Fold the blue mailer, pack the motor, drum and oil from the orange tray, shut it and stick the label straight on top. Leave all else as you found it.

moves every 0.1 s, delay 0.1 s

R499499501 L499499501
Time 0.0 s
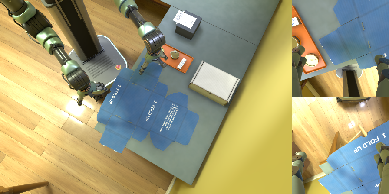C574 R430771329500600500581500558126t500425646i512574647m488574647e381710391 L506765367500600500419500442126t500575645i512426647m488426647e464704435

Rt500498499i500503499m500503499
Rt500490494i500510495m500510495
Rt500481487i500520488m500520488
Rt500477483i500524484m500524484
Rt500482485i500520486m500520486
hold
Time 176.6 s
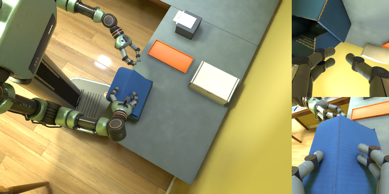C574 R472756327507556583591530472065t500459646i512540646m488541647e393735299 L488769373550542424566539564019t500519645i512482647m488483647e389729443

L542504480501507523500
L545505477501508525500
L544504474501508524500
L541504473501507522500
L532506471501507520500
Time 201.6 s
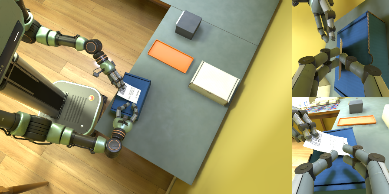C574 R478769315527539588594511466008t500487646i512512647m488512647e388724282 L466768337550543425451586517000t500506645i512492646m488494647e359735399

R503501508 L505509499503500508500
R502501508 L504505499503500506500
L501503500502500504500
R499499502
hold
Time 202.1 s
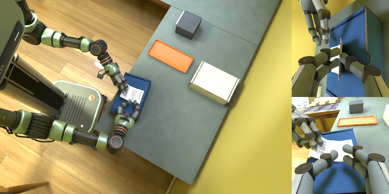C574 R479770318527539588594511466008t500487646i512512647m488512647e389723284 L468772337546551427443580520000t500506645i512492646m488494647e364736398

hold
hold
hold
L499498499
hold
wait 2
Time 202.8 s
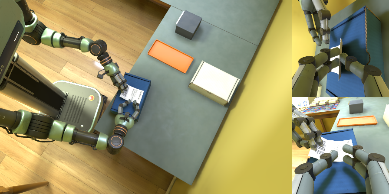C574 R479770318527539588594511466008t500487646i512512647m488512647e389723284 L468771337546551427443580520000t500506645i512492646m488494647e363736398

R504503512 L498499500499500500500
R509507522 L498499500498500500500
R508508521 L498500500498500501500
R505507514
R501507507 L499499500499501500500
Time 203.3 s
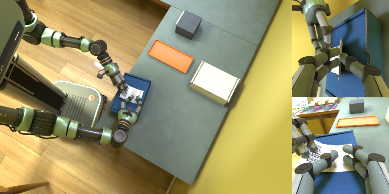C574 R483774326527539588594511466008t500487646i512512647m488512647e394720287 L467772337545550426442580519000t500506645i512492646m488494647e363736398

R499507502
R498507500
R498506500
hold
hold
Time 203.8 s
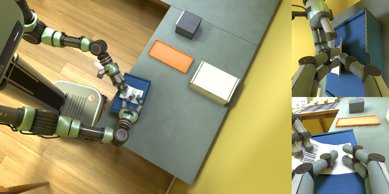C574 R483775326528538588594510466007t500487646i512512647m488510646e397718286 L467771337545549426443580519000t500506645i512492646m488494647e364736399

Rm500503501 Lt500494497i500505498m500505498
L499499501t500498499i500502499m500502499
Rm500504502 Lt500501500i500499500m500499500
Lt500502500i500498500m500498500
Rm500505502 Lt500503500i500496500m500497500
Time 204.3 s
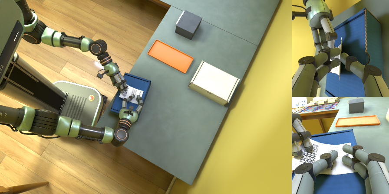C574 R484775326528538588594510466007t500487646i512512647m488510646e397718286 L467771337545549426443580518000t500508646i512492646m488493647e364736399

Lt500504500i500495500m500495500
Rm500505502 Lt500509500i500494500m500493500
Rm500506503 Lt500509500
Lt500508499i500498500
Rm500507503 L499499500
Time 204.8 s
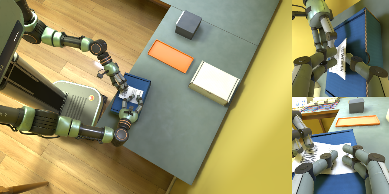C574 R484775326528538588594510466007t500487646i512512647m488510646e397718286 L467771337545549426443580518016t500518646i512485646m488486647e364736399

hold
Rm500508503 Lt500500499
L497499501t500498500
Rm500509503 L496499502
L496499502t500497500
L495499503
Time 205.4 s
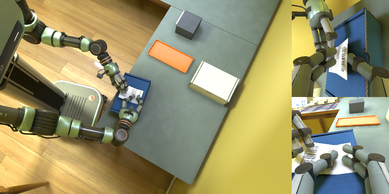C574 R484775326527538588594510467007t500487646i512512647m488510646e397718286 L467771337545549426443580518017t500519646i512485646m488485647e363736399

Rm500510504 L495499503t500497500
Rm500511504 L494499503t500497499
L494498503t500497499
Rm500512504 L495498503
Rm500513504 L495499503
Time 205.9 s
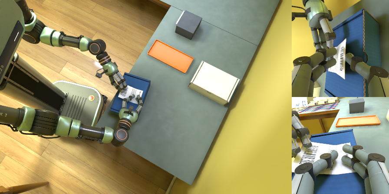C574 R483775326527538588594510467006t500487646i512512647m488509646e397718286 L466771337545549426443580518015t500517646i512485646m488485647e362736400

R498505499m500514504 L495499503
L495499503
Rm500515505 L495499503t500498498
Rm500516505 Lt500500499
Lt500501501
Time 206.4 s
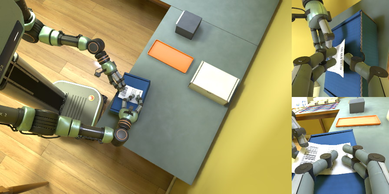C574 R483775327527538588594510467007t500487646i512512647m488510646e397718286 L464771339545549426443580518012t500515645i512485646m488485647e361736401

Lt500501501
Rm500515505 L501500500
Rm500516505
hold
Rm500517505
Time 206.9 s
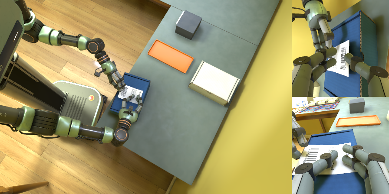C574 R483775326527538588594510467007t500487646i512512647m488510646e397717286 L464771339545549426443580518014t500516645i512485646m488485647e361736401

L501500501
hold
Rm500518505 L501500500
hold
hold
